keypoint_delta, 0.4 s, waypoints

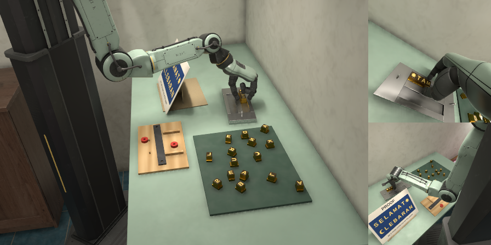R 172 718 1206, 0 100 0, 100 0 -6, 14, tips 19 33 149, 20 80 150, 8 52 86, -13 49 77. Base. Camera 757, -5 56 83, 100 8 0

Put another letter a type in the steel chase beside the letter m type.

R498473490505500499496500501t500500500i500500500m500500504r500500501 B500500500
